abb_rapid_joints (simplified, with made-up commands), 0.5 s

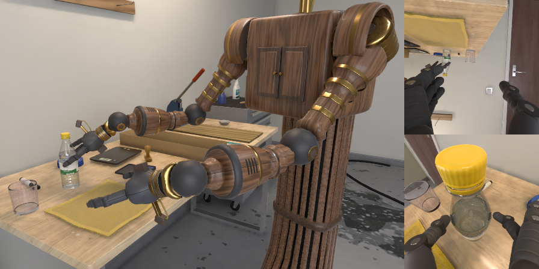R joints 15 29 79 5 -46 120, 689 -542 115, 72 -36 -59, -44 -90 0, 78, tips 0 -49 145, 23 100 132, 0 47 147, -23 101 131. L joints 35 -9 59 -123 68 14, 718 -51 173, 33 -87 -37, 93 36 0, 103, tips 0 61 145, 23 -59 147, 0 -59 147, -23 -59 147. Torso joints 910. Camera 967 584 499, -62 -74 -26, -77 64 1
T_ROB_R: MoveAbsJ [14.8,29.4,79.3,4.8,-46.1,119.7], v10, fine, tool0;
T_ROB_R: g_MoveTo 78.3;
T_ROB_R: Set_thumb [0.0,-48.9,144.7];
T_ROB_R: Set_index [23.0,99.9,131.6];
T_ROB_R: Set_middle [0.0,47.1,146.5];
T_ROB_R: Set_ring [-23.0,101.2,130.5];
T_ROB_L: MoveAbsJ [34.9,-8.8,58.6,-122.7,67.8,13.7], v10, fine, tool0;
T_ROB_L: g_MoveTo 102.9;
T_ROB_L: Set_thumb [0.0,61.4,145.0];
T_ROB_L: Set_index [23.0,-59.2,147.1];
T_ROB_L: Set_middle [0.0,-59.2,147.1];
T_ROB_L: Set_ring [-23.0,-59.2,147.1];
Set_torso [909.7];

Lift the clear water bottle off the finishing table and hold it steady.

T_ROB_R: MoveAbsJ [14.8,29.4,79.3,4.7,-46.1,119.7], v10, fine, tool0;
T_ROB_R: g_MoveTo 52.7;
T_ROB_R: Set_thumb [0.0,-36.8,144.7];
T_ROB_R: Set_index [23.0,103.0,129.5];
T_ROB_R: Set_middle [0.0,32.8,146.4];
T_ROB_R: Set_ring [-23.0,103.2,128.5];
T_ROB_L: g_MoveTo 103.1;
T_ROB_L: Set_thumb [0.0,61.5,144.4];
T_ROB_L: Set_index [23.0,-59.5,147.0];
T_ROB_L: Set_middle [0.0,-59.5,147.0];
T_ROB_L: Set_ring [-23.0,-59.5,147.0];
